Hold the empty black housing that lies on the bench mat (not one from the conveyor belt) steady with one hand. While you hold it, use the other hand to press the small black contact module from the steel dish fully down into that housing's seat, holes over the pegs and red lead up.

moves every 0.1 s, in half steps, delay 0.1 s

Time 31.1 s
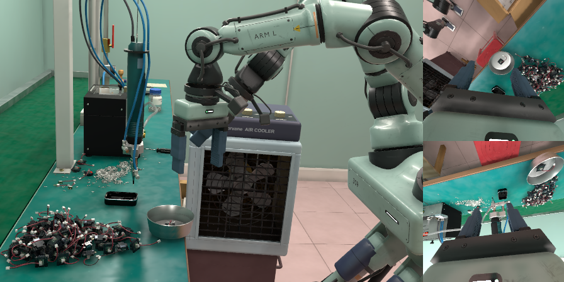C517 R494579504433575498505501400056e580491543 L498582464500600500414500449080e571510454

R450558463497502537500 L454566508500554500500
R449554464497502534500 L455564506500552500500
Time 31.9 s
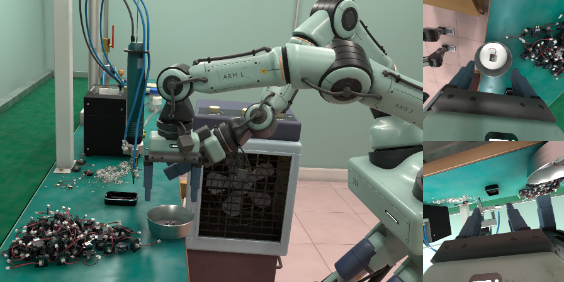C517 R483592495415553497504500400056e572505527 L487597465500600500401500490080e561527458

hold
R490514502501500508500
R480530502500500518500 L500500500
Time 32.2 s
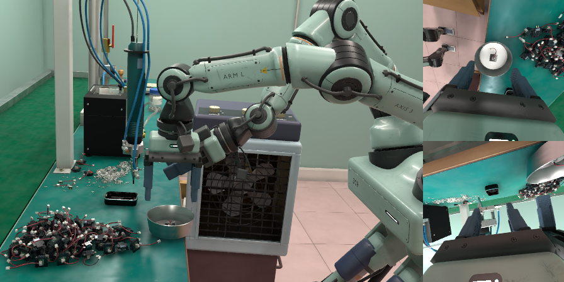C517 R482592495415553497504500400056e572505527 L487597465500600500401500489080e561527458

R469552503501500530500
R460560500499500536500
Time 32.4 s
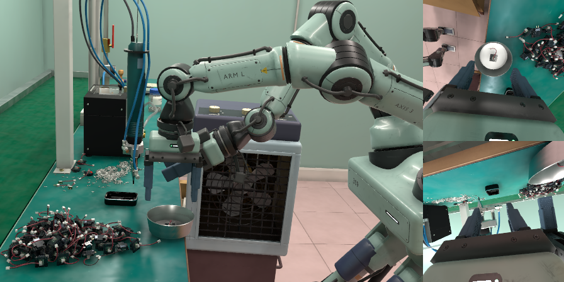C517 R480595495412547497503500400056e568511525 L487597465500600500401500489080e561527458

R452566498499500538500
R443562499497500537500
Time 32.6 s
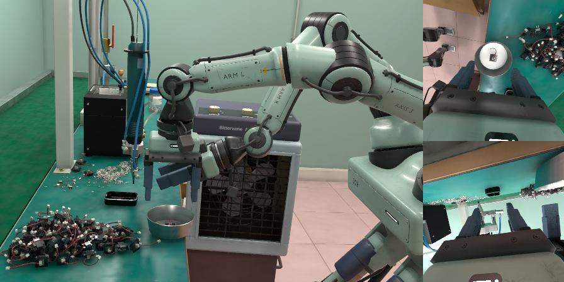C517 R477601495407537497503500400056e564520522 L487597465500600500401500489080e561527458

R444546497499498528500
R449530498500498518500
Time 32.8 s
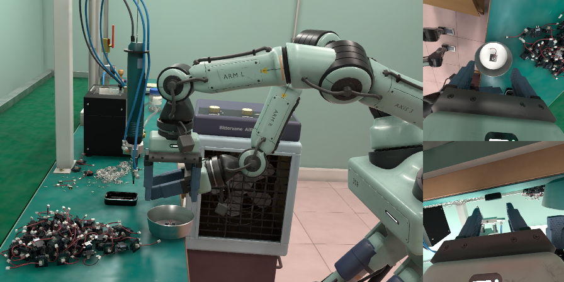C517 R471607495404526497503500400056e561531520 L487597465500600500401500489080e561527458

R456514499e489548491
R463510500e493532496
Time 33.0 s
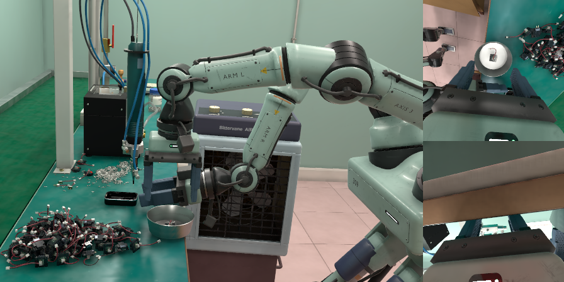C517 R467609495402521496504501400056e559536519 L487597465500600500401500489080e561527458

R476502498499500502500
hold
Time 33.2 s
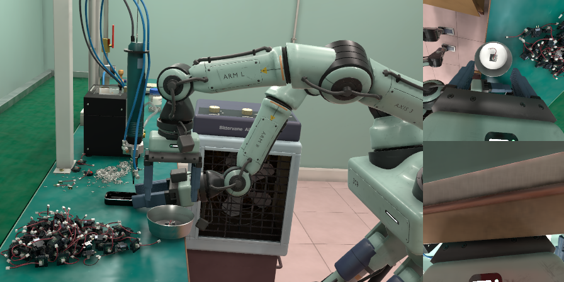C517 R464610495402521496504501400056e559538519 L487597465500600500401500489080e561527458

hold
hold
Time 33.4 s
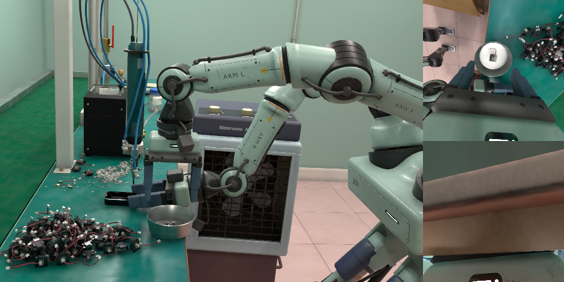C517 R463610495402520496504500400056e559538519 L487597465500600500401500489080e561527458

R502500501500500500485 L500500500500500500460
L500500500500500500460
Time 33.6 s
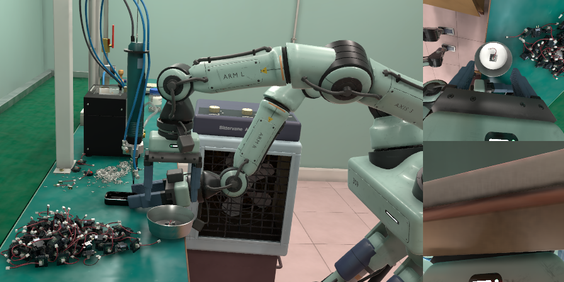C517 R463610495402520496504500400053e559538519 L487597465500600500401500489079e561527458

L500500500500500500460
L500500500500500500474
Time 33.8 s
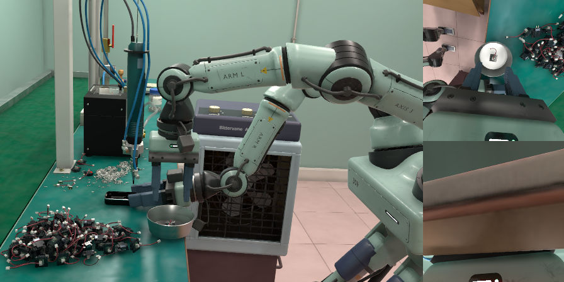C517 R463610495402520496504500400044e559538519 L487597465500600500401500489027e561527458

R500502500501500498496
hold
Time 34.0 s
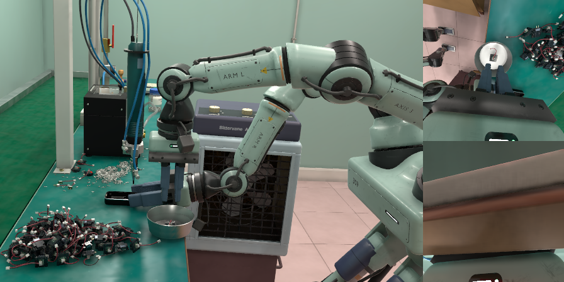C517 R463610495402520496504500400043e559538519 L487597465500600500401500489014e561527458

L500502500
R511502499500500500500 L500516500
R527500499 L500530500
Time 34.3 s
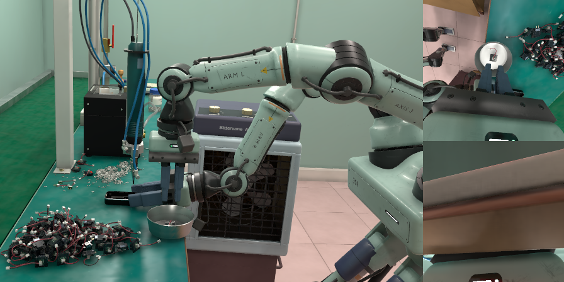C517 R463610495402520496504500400043e559537519 L487597465500600500401500489014e561527458

R547500498 L502540501
R559500495 L502540501
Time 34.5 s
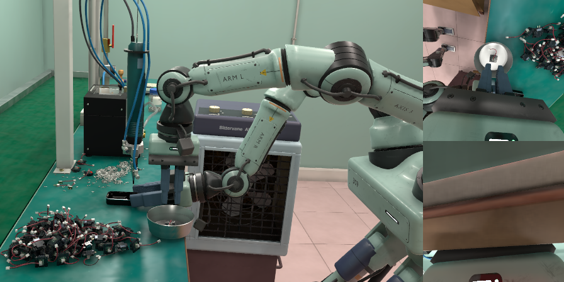C517 R466610495402520496504500400044e560536519 L487600465500600500401500489014e561528458

R566500493 L502540501
R567500492 L501536498498500499500
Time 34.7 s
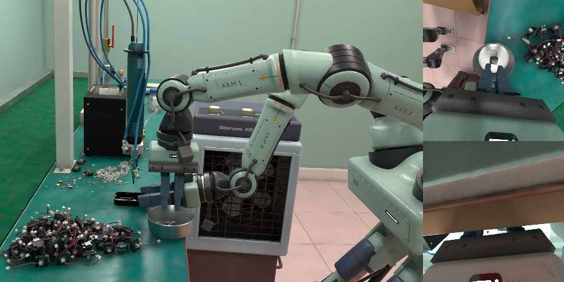C517 R471610494402520496504500400044e561533518 L488603466500600500401500489014e560529457

R566500490 L500532500
R562502489e521482478 L500524500
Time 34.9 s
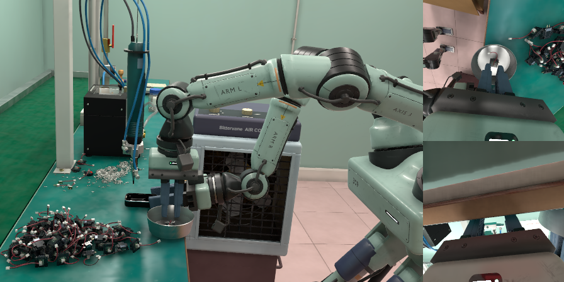C517 R477610494402520496504500400044e563531517 L488607466500600500401500489014e560531458

R549502492 L498518499
R535502493 L500516500
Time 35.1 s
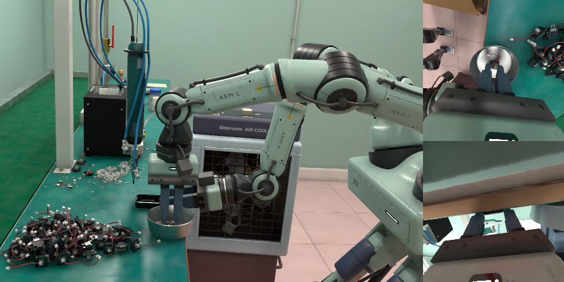C517 R483610493402520496504500400044e565529515 L488609466500600499401500489014e559532458

R518502497 L500512500
hold
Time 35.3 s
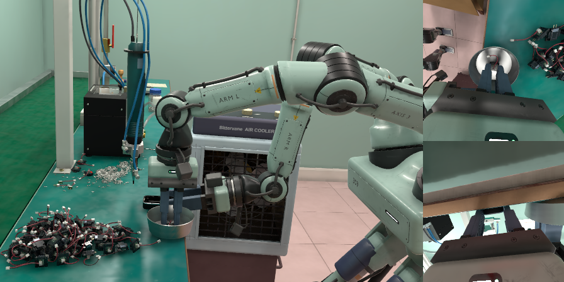C517 R486610492402520496504500400043e565529514 L488610466501600499401500489014e559533458

R503502500
hold
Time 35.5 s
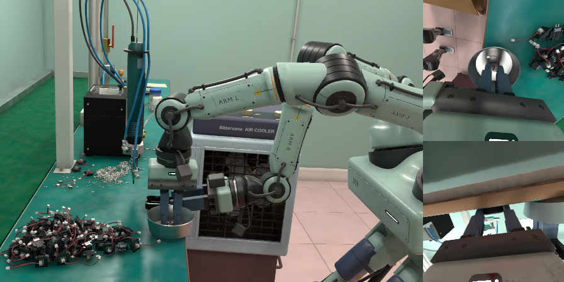C517 R486610492402520496504500400043e565529514 L488611466500600499401500489014e559533458

hold
L500500500500500500497
hold
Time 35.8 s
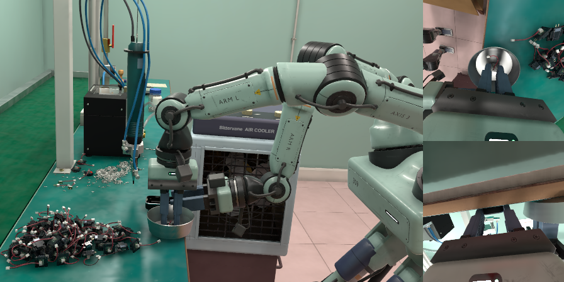C517 R486610492402520497504500400043e565529514 L488611466500600499401500489013e559532458

hold
L500502500500500500497
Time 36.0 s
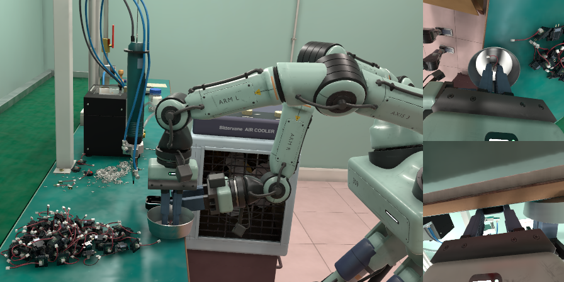C517 R486610492402520497504500400043e565529514 L488611466500600499401500489011e559532458

hold
L500500500500500500497
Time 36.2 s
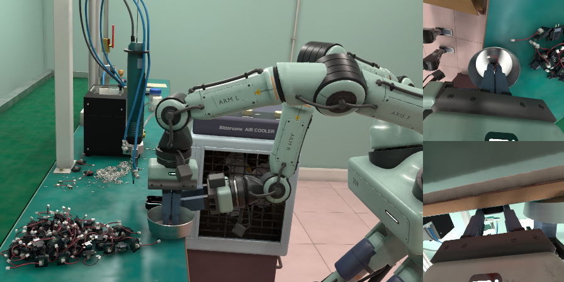C517 R486610492402520497504500400043e565529514 L488611466500600499401500489006e559532458

hold
hold
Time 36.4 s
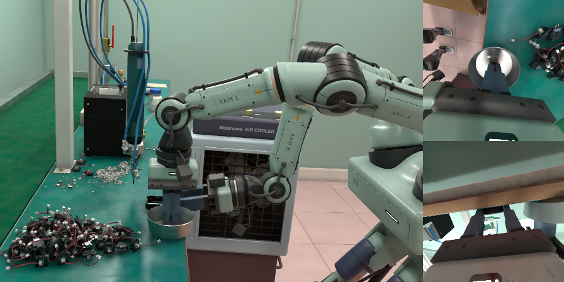C517 R486610492402520497504500400043e565529514 L488611466500600499401500489004e559532458

L500488500
L500466500
L498444512502502501507
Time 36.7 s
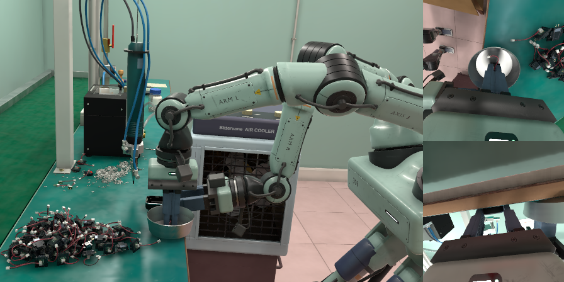C517 R486610492402520497504500400043e565529514 L488610465500600499401500489004e560531458

L497432534502504501500
L495444564500506500500
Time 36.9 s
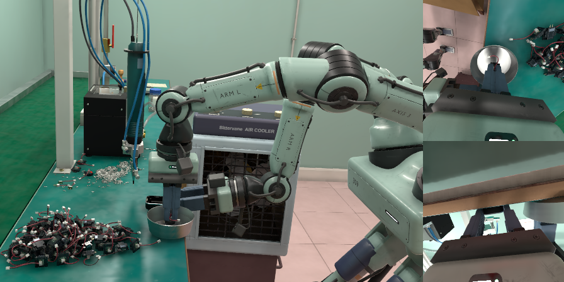C517 R486610492402520497504500400043e565529514 L488604467500600500401500490004e560528458

L492466593501506498500
L489490606501508498500
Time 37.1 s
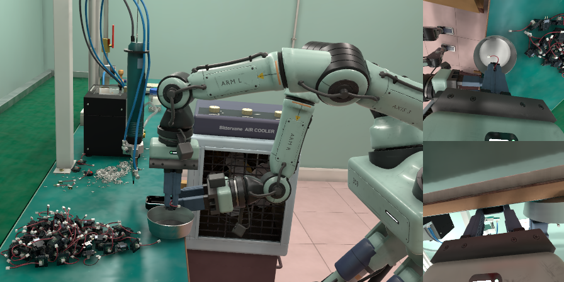C517 R486610492402520497504500400043e565529514 L487599473500600500400500492004e560528463

L487502607500508500500
L487510589500506500500
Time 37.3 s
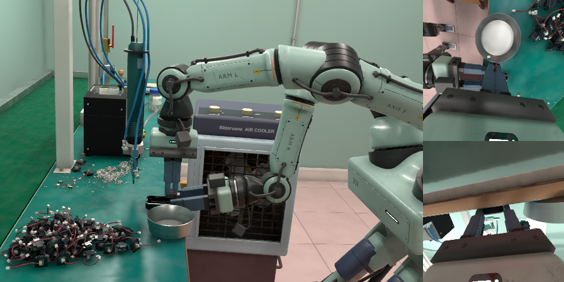C517 R486610492402520497504500400043e565529514 L486598483500600500400501494004e558531469

L492516562500504500500
L494526532
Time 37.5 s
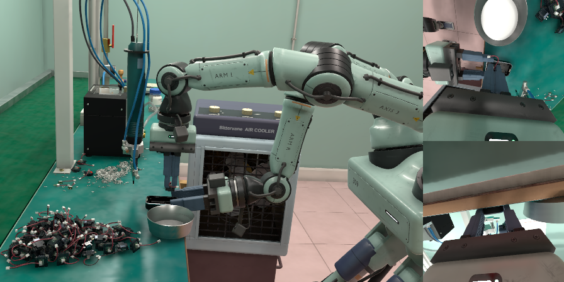C517 R486610492402520496504500400043e565529514 L485599491500600500400500496004e557534475

L499530510
L498534499
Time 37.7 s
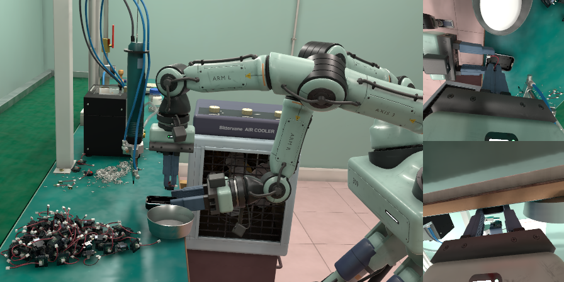C517 R486610492402520496504500400043e565529514 L485602493501600500400501497004e557536476

L500534494
L500528494
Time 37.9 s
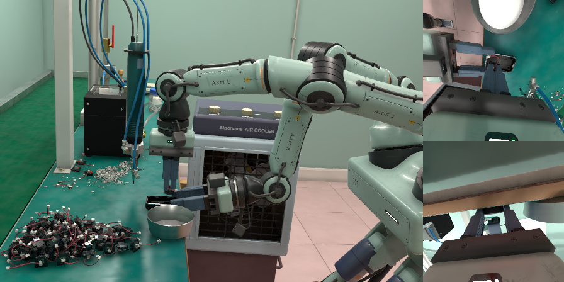C517 R486610492402520496504500400043e565529514 L485605493500600500400500497004e557537475

L501516496
hold
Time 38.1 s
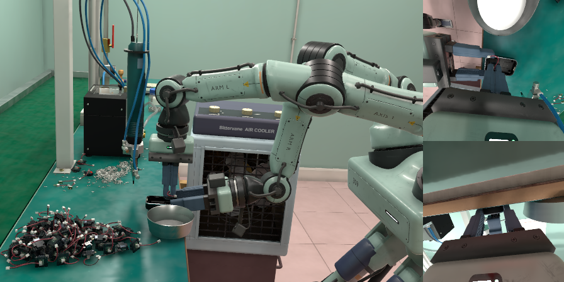C517 R486610492402520496504500400043e565529514 L485607493501600500400501497004e556537475

hold
hold
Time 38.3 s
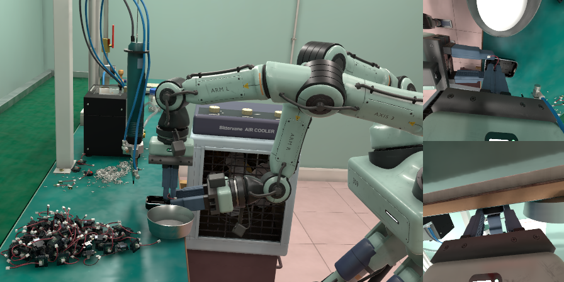C517 R486610492402520496504500400043e565529514 L485607492500600500400500497004e557537474

L500502500
L502508501499498502500
L502512501
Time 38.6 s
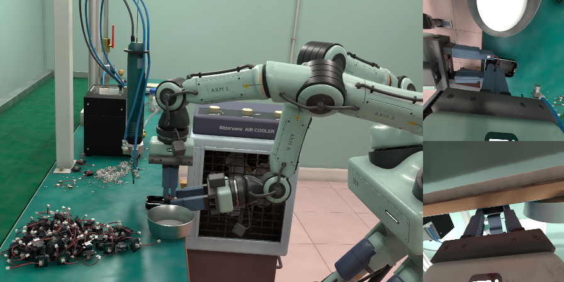C517 R486610492402520496504500400043e565529514 L485608493500600500400500497004e557537474

L501510498
L498508499
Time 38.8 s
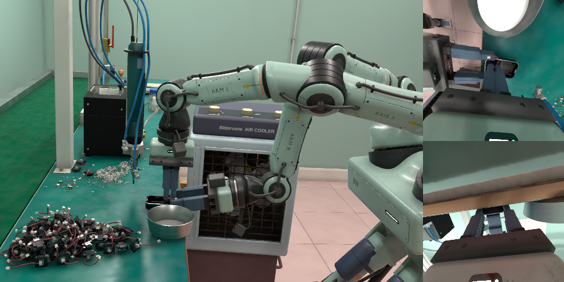C517 R486610492402520496504500400043e565529514 L485609493500600500400500496004e557537474

L500506497
hold
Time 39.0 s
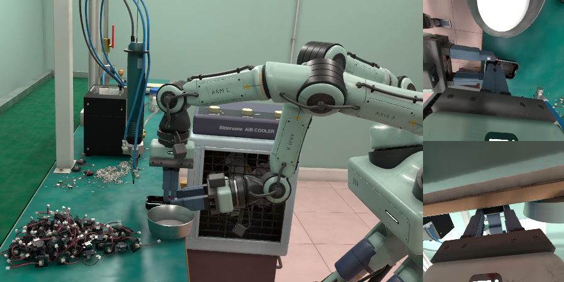C517 R486610492402520496504500400043e565529514 L485609492500600500400500496004e557537474

hold
L500502497
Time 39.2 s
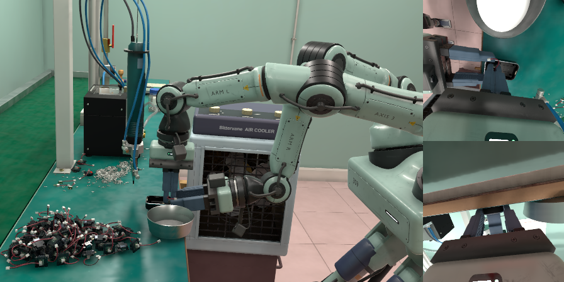C517 R486610492402520496504500400043e565529514 L485610492500600500400500496004e557537474

hold
L500504500
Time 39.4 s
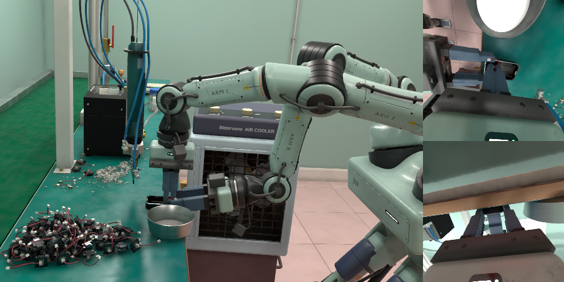C517 R486610492402520496504500400043e565529514 L485610492500600500400500496004e557537474

L500506500
L500512503
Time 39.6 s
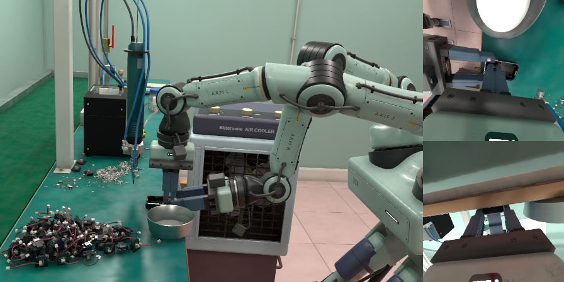C517 R486610492402520496504500400043e565529514 L485610492500600500400500496004e556537474

L500514503
hold
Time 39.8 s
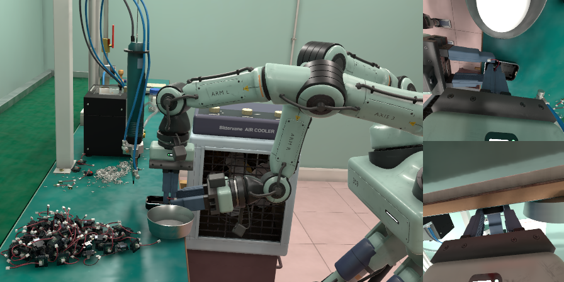C517 R486610492402520496504500400043e565529514 L485610492500600500400500496004e556538474

hold
hold
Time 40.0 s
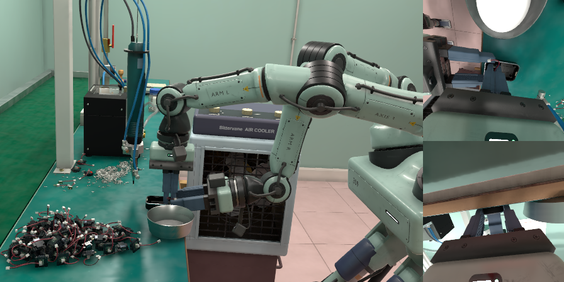C517 R486610492402520496504500400043e565529514 L485611492500600499400500496004e556538474

R501502498500500500510 L499504502
R501502498500500500506 L499496502
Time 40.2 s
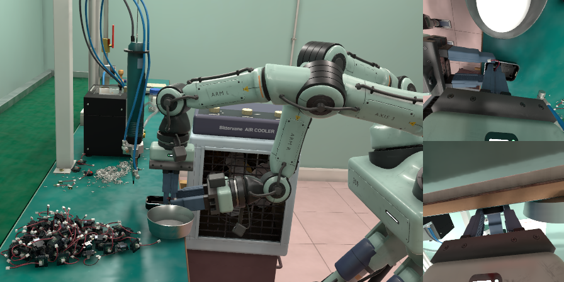C517 R486610492402520496504500400043e565529514 L485611492500600499400500496004e556538474

R500498494500498503500
R500498494499500507500 L500494503502500501500
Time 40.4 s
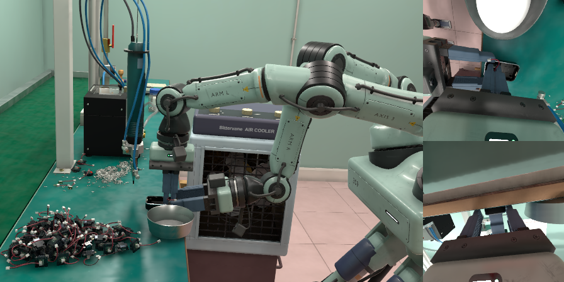C517 R486610492402520497503500400049e565529514 L485610492500600499400500496004e556537474

R500500497498500514500 L500498503
R500500497497500521500
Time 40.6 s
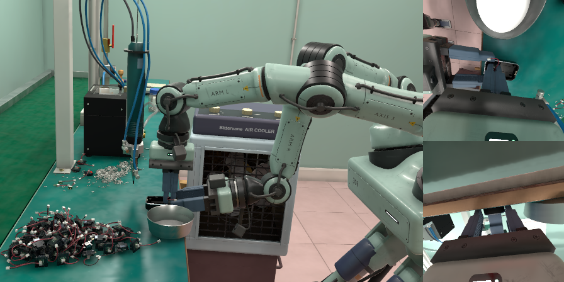C517 R486610492402518497503500400049e565531513 L485610492500600500400500496004e557537474

R497502497499498523500
R497502497499498520500
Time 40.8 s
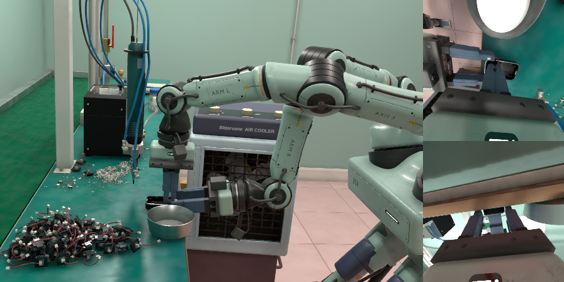C517 R487610492401511497503500400049e565535511 L485610492500600500400500496004e557537474

hold
hold
